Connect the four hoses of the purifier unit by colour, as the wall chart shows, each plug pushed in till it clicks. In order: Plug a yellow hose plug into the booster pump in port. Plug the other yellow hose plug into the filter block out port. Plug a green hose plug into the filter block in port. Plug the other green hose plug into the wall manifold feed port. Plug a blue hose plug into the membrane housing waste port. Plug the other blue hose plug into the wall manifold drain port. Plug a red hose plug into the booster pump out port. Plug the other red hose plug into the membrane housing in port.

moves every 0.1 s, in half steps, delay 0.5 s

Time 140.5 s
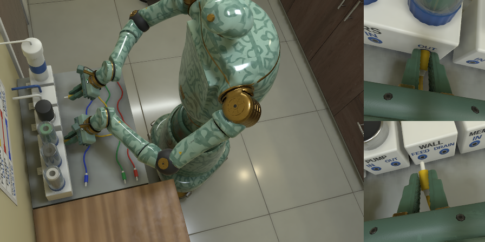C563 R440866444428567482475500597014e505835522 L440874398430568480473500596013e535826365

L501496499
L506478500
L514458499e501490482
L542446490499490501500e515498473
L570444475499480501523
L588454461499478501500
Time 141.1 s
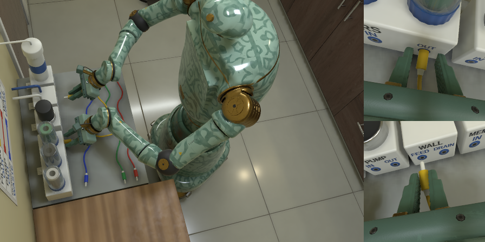C563 R440866444428567482475500597014e505835522 L440874398429567480473500596033e536826364

R503498497 L594464454497480500500
R505494477 L596474450497480500500
R507490452 L597480448499482501500
R507494430 L597486445499482501500
R510502419 L600490442499482499500
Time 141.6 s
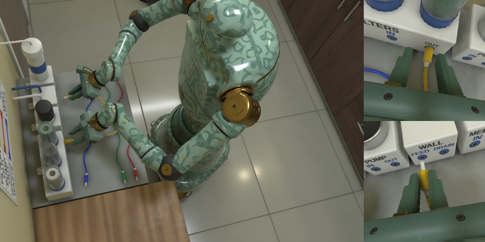C563 R440866444428567482475500597014e505835522 L451862395430567474465499594057e542827357

R507516419 L598496444499480499500
R503528426 L593504447497478500500
R499534448 L572514458499476501500
R499534469 L547518473499480501500
R500522489 L522514488497488500500
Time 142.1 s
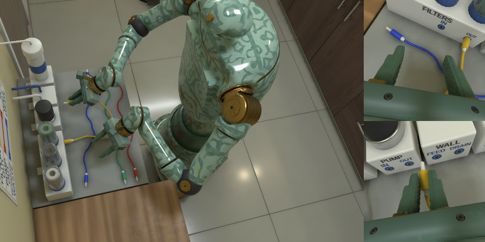C563 R442866433428567482475500597014e504835509 L476856381434565463451499587056e560831346

R500508497
hold
L501500499500498500500
hold
L501498501
